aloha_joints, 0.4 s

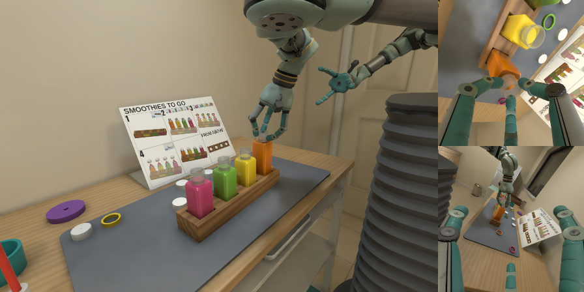R joints -50 114 18 109 10 65 119, 424 -222 288, 15 99 -8, 99 -15 1, 142, tips 0 -82 147, 71 41 147, -71 41 147. L joints 104 49 -107 127 -135 90 114, 480 212 182, 37 1 -93, 47 86 19, 28, tips 0 22 146, 20 -11 146, -19 -11 146. Torso joints 370. Base. Camera 168 748 346, 65 -70 -31, -74 -67 -5
[1.823, 0.848, -1.864, 2.223, -2.351, 1.578, 1.995, 0.20, 0.000, 0.022, 0.146, 0.020, -0.011, 0.146, -0.019, -0.011, 0.146, -0.866, 1.987, 0.316, 1.910, 0.179, 1.131, 2.079, 1.00, 0.000, -0.082, 0.147, 0.071, 0.041, 0.147, -0.071, 0.041, 0.147, 0.370, 0.000, 0.000, 0.000]

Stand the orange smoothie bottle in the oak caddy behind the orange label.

[1.795, 0.847, -1.871, 2.224, -2.380, 1.566, 2.010, 0.09, 0.000, 0.005, 0.138, -0.001, 0.000, 0.134, 0.001, 0.001, 0.135, -0.865, 1.987, 0.316, 1.911, 0.178, 1.132, 2.079, 1.00, 0.000, -0.082, 0.147, 0.071, 0.041, 0.147, -0.071, 0.041, 0.147, 0.370, 0.000, 0.000, 0.000]
